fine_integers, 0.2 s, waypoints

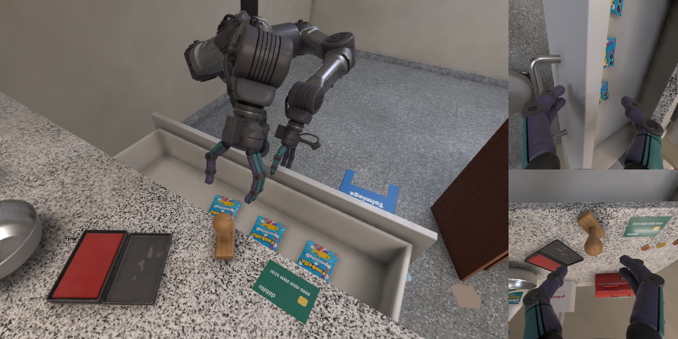R 470 -367 280, 24 -46 -86, 89 46 0, 57, tips 0 -34 96, 8 34 97, -8 34 97. L 373 -182 131, 20 -52 -83, 30 -77 56, 61, tips 0 37 97, 8 -36 97, -8 -36 97. Camera 677 -477 545, -57 42 -71, 58 82 1
46961,-36742,28008,13790,22634,-3794,5664,0,-3439,9623,760,3356,9701,-760,3356,9701,37287,-18239,13063,25104,4759,1438,6121,0,3683,9663,760,-3568,9714,-760,-3568,9714

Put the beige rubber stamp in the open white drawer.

47051,-37012,27115,13683,22754,-3846,5475,0,-3289,9623,760,3314,9701,-760,3314,9701,37210,-18213,12026,25114,4699,1464,6054,0,3674,9667,760,-3587,9713,-760,-3587,9713
